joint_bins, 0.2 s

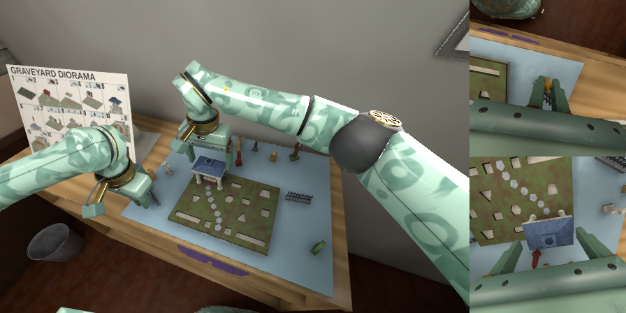R joints 96 -10 -82 69 -138 118 46, 483 115 916, 0 0 -100, 14 99 0, 97. L joints 49 64 -45 134 115 -125 -88, 373 283 850, 0 0 -100, 20 98 0, 13. Torso joints 249. Base. Camera 183 10 1281, 66 8 -74, 12 -99 0

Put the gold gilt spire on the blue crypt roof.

147 143 122 128 153 131 56 224 176 112 106 122 168 103 163 0 128 128 128 128
